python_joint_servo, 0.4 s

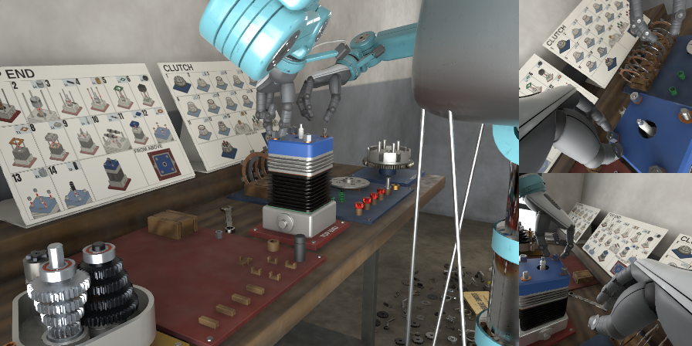R joints 50 4 -28 35 79 -71 -53, 515 -29 211, -32 39 -86, 52 84 19, 21, tips 15 29 125, 21 65 125, 4 65 125. L joints 25 34 -51 113 10 -77 55, 430 156 202, 1 -1 -100, -100 2 -1, 12, tips 15 -27 124, 16 -66 125, 6 -43 74. Torso joints 512. Base. Camera -312 704 340, 80 -55 -23, -57 -82 -1
right.servo_j([0.868, 0.065, -0.485, 0.616, 1.381, -1.243, -0.931])
right.gripper.move(0.021)
right.move_thumb(0.015, 0.029, 0.125)
right.move_index(0.021, 0.065, 0.125)
right.move_middle(0.004, 0.065, 0.125)
left.servo_j([0.438, 0.599, -0.887, 1.968, 0.182, -1.339, 0.967])
left.gripper.move(0.012)
left.move_thumb(0.015, -0.027, 0.124)
left.move_index(0.016, -0.066, 0.125)
left.move_middle(0.006, -0.043, 0.074)
torso.move(0.512)
base.move(0.000, 0.000, 0.000)

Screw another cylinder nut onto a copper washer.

right.servo_j([0.869, 0.064, -0.485, 0.614, 1.381, -1.243, -0.933])
right.move_thumb(0.016, 0.029, 0.124)
left.servo_j([0.428, 0.244, -0.809, 1.775, -0.196, -1.880, 1.502])
